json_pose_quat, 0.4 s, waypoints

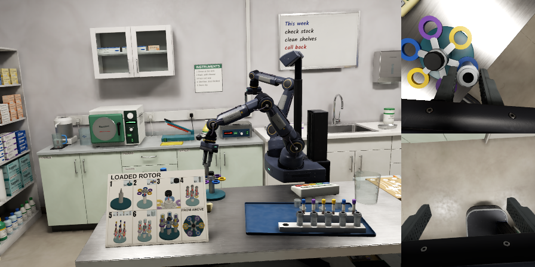R 170 -494 422, 1 -28 -96, -100 -4 0, 110. L 597 334 172, 20 14 -97, 56 -83 0, 31. Base. Camera 662 2105 690, -2 -98 -19, -100 3 -4
{"right": {"position": [0.170, -0.494, 0.422], "rotation": [0.098, 0.713, -0.687, 0.099], "gripper": 0.110}, "left": {"position": [0.597, 0.334, 0.172], "rotation": [0.037, -0.950, -0.288, -0.116], "gripper": 0.031}, "base": [0.000, 0.000, 0.000]}

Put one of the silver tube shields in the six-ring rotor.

{"right": {"position": [0.170, -0.494, 0.423]}, "left": {"position": [0.597, 0.334, 0.127], "gripper": 0.027}}
